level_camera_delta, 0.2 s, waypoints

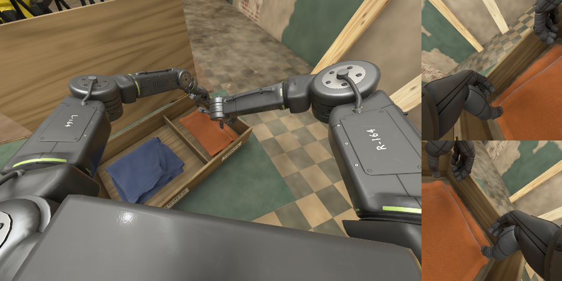R 64 521 413, -2 100 -4, 51 5 86, 28, tips 13 20 104, 17 60 105, 3 61 105, -10 63 103, -23 64 92. L -44 520 545, -4 100 -3, -79 -5 -61, 33, tips 13 -17 104, 18 -62 105, 3 -62 105, -10 -62 102, -24 -64 92. Base. Head 8 58. Camera 637, 0 85 53, 100 0 0

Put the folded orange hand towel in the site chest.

R502530503499500501503t500497500i500501500m500500500r500500500l500500500 L505530503500500501491t501491498i500506499m500503499r500500500l500500500 B500500500
